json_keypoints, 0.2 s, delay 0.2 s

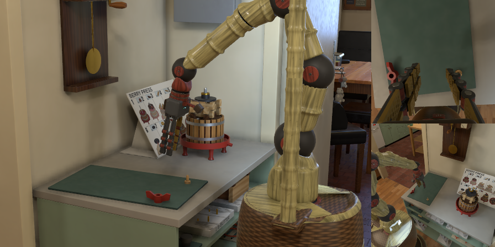R 468 34 163, 19 1 -98, 7 -100 0, 48. Base. Camera -570 1663 715, 50 -83 -24, -86 -52 0
{"arm": {"points": [445.4, 32.5, 280.9, 465.3, 67.9, 163.0, 470.2, 0.4, 163.0]}, "base": [0.0, 0.0, 0.000]}

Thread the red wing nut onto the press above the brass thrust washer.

{"arm": {"points": [442.7, 124.2, 229.0, 440.0, 158.8, 109.2, 450.1, 91.9, 108.8]}, "base": [0.1, 0.1, 0.000]}
